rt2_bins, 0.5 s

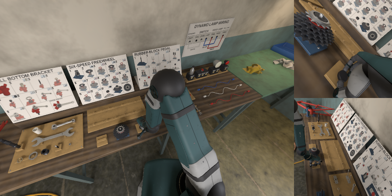R 391 261 6, 1 1 -100, 81 59 1, 17, tips 16 24 106, 18 67 107, 6 44 74. Base. Camera 17 181 796, 64 7 -77, 10 -99 0

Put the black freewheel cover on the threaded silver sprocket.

0 128 128 128 128 128 128 225 128 130 127 128 126 127 128 128 126 128 128 128
